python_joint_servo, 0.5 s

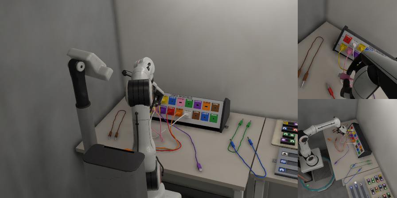R joints -21 3 104 -23 66 13, 535 206 153, -33 11 -94, 94 -8 -34, 5, tips 25 48 154, 25 85 156, 9 64 89, -15 62 79, -31 59 72. Torso joints 363. Base. Camera -967 -510 1178, 79 36 -50, 38 -92 -7
arm.servo_j([-0.371, 0.055, 1.812, -0.403, 1.144, 0.222])
arm.gripper.move(0.005)
arm.move_thumb(0.025, 0.048, 0.154)
arm.move_index(0.025, 0.085, 0.156)
arm.move_middle(0.009, 0.064, 0.089)
arm.move_ring(-0.015, 0.062, 0.079)
arm.move_little(-0.031, 0.059, 0.072)
torso.move(0.363)
base.move(0.000, 0.000, 0.000)

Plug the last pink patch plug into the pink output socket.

arm.servo_j([-0.363, 0.309, 1.457, -0.961, 1.684, 0.744])
arm.gripper.move(0.000)
arm.move_thumb(0.027, 0.063, 0.148)
arm.move_index(0.028, 0.070, 0.148)
arm.move_middle(0.009, 0.064, 0.088)
arm.move_little(-0.031, 0.060, 0.072)
